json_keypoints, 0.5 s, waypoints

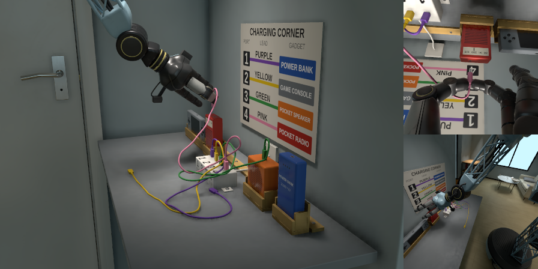R 668 669 181, 72 33 -61, -41 91 -1, 3, tips 0 -16 159, 30 93 177, 0 11 162, -30 93 177. Camera 773 -483 393, -11 96 -27, 99 11 -2
{"arm": {"points": [580.6, 630.4, 254.3, 672.4, 658.8, 181.4, 662.7, 680.1, 181.2], "thumb": [0.0, -16.0, 159.4], "index": [30.3, 92.5, 177.0], "middle": [0.0, 10.7, 161.6], "ring": [-30.3, 92.8, 176.8]}}

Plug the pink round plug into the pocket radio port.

{"arm": {"points": [584.9, 629.9, 236.8, 675.7, 660.6, 163.9, 667.2, 678.7, 163.8], "thumb": [0.0, -5.1, 153.0], "index": [30.3, 93.8, 176.5], "middle": [0.0, -6.3, 151.4], "ring": [-30.3, 93.9, 176.2]}}
